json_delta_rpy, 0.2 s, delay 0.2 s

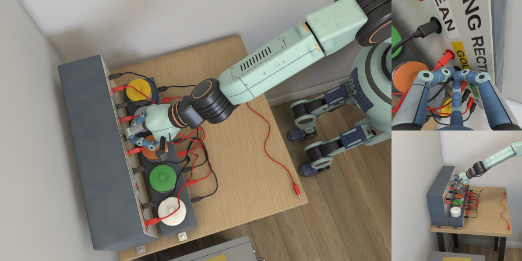R 779 72 197, 80 -8 -60, 35 -75 56, 1, tips 0 -12 145, 0 0 139, -12 6 145. Camera 668 385 1026, -6 -33 -94, -97 22 -2

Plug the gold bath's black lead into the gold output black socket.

{"arm": {"position": {"x": -5.7, "y": -0.7, "z": 0.0}, "grip": 0.00, "thumb": {"thumb_x": 0.0, "thumb_y": -4.2, "thumb_z": 2.1}, "index": {"index_x": 3.7, "index_y": 2.1, "index_z": 2.8}, "middle": {"middle_x": -4.3, "middle_y": 2.7, "middle_z": 3.0}}}
